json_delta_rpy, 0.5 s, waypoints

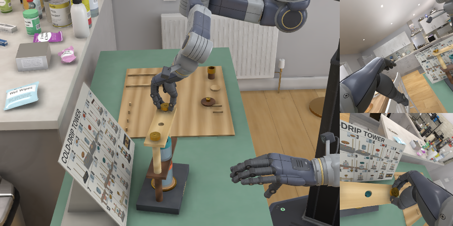R 491 -431 271, 0 3 -100, -15 -99 -3, 22, tips 15 28 124, 24 64 126, 6 65 125, -10 43 56, -22 42 51. L 712 -67 288, 26 -68 -69, -43 56 -71, 96, tips 15 12 123, 21 -106 124, 4 -106 125, -13 -107 122, -28 -104 102. Base. Camera 1501 203 1013, -72 -44 -54, -50 86 -3

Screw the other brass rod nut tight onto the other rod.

{"right": {"position": {"x": 0.1, "y": -0.6, "z": -0.3}, "rotation": {"roll": 0.2, "pitch": -0.1, "yaw": 25.5}, "grip": 0.34, "thumb": {"thumb_x": 0.1, "thumb_y": -6.0, "thumb_z": 0.2}, "index": {"index_x": 0.2, "index_y": 6.7, "index_z": 0.0}, "middle": {"middle_x": 0.0, "middle_y": 4.7, "middle_z": -0.2}, "ring": {"ring_x": -0.1, "ring_y": 0.3, "ring_z": -0.3}, "little": {"little_x": 0.4, "little_y": 0.0, "little_z": 0.1}}, "left": {"position": {"x": 0.0, "y": -0.2, "z": 0.2}}, "base": {"forward": 0.0, "left": -0.1, "turn_left": 0.0}}
